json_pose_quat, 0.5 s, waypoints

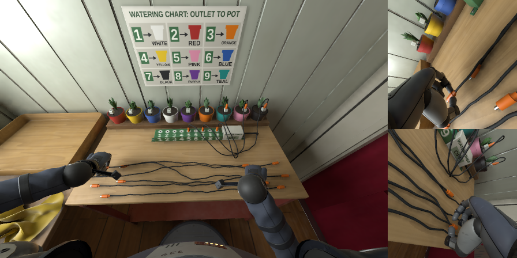R 322 -254 36, -14 -43 -89, 97 -24 -4, 5, tips 17 32 106, 18 62 108, 7 43 75, -10 40 66, -21 39 59. L 396 408 23, 1 34 -94, -100 -1 -2, 2, tips 17 -34 106, 18 -58 108, 7 -45 62, -10 -43 56, -22 -42 51. Base. Head 0 48. Camera 129 0 592, 67 0 -74, 0 -100 0
{"right": {"position": [0.322, -0.254, 0.036], "rotation": [0.128, 0.762, 0.604, -0.194], "gripper": 0.005, "thumb": [0.017, 0.032, 0.106], "index": [0.018, 0.062, 0.108], "middle": [0.007, 0.043, 0.075], "ring": [-0.010, 0.040, 0.066], "little": [-0.021, 0.039, 0.059]}, "left": {"position": [0.396, 0.408, 0.023], "rotation": [0.128, -0.702, 0.690, 0.118], "gripper": 0.002, "thumb": [0.017, -0.034, 0.106], "index": [0.018, -0.058, 0.108], "middle": [0.007, -0.045, 0.062], "ring": [-0.010, -0.043, 0.056], "little": [-0.022, -0.042, 0.051]}, "base": [0.000, 0.000, 0.000], "head": [-0.002, 0.837]}

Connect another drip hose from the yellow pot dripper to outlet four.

{"right": {"position": [0.345, -0.270, 0.039], "rotation": [0.069, 0.838, 0.530, -0.111], "index": [0.018, 0.061, 0.108], "middle": [0.006, 0.043, 0.075], "ring": [-0.010, 0.040, 0.065]}, "left": {"gripper": 0.000, "thumb": [0.018, -0.039, 0.104], "index": [0.019, -0.053, 0.106], "ring": [-0.011, -0.042, 0.056], "little": [-0.021, -0.041, 0.051]}}
